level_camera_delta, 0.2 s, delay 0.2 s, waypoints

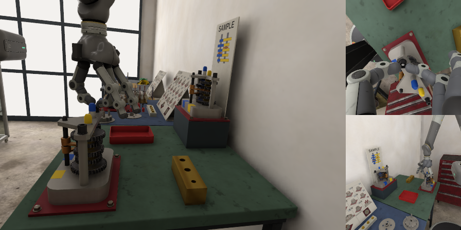R -196 127 540, 1 100 -1, 93 -2 -36, 8, tips 0 -17 159, 30 105 171, 0 14 162, -30 105 171. Base. Camera 300, 2 25 97, 100 -8 0

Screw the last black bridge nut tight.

R500500500500541500492t500519486i500492505m500470478r500492504 B500500500
